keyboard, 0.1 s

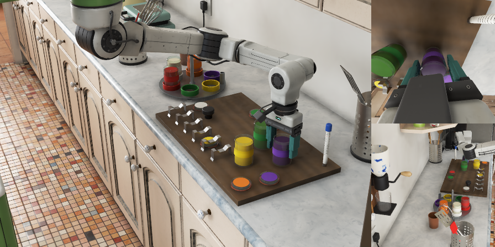R 251 861 1375, 0 100 0, 68 0 -74, 69. Base. Camera 1824, -2 49 87, 100 3 0

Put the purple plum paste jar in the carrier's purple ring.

> x40
